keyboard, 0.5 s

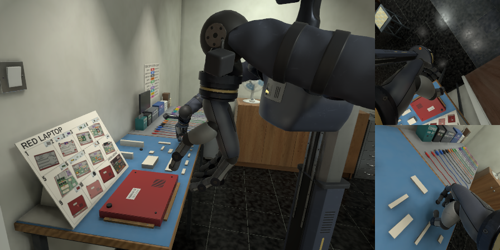R -33 481 1270, -1 100 -1, -18 1 98, 15, tips 17 25 106, 17 68 107, 6 43 74, -10 40 66, -22 39 60. L 7 191 347, -64 77 10, -75 -64 13, 31, tips 15 -24 124, 21 -70 125, 4 -69 125, -12 -69 122, -28 -72 110. Base. Camera 522, 1 29 96, 100 -4 0

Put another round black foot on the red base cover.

R> d10 f25 w37 e4 x1
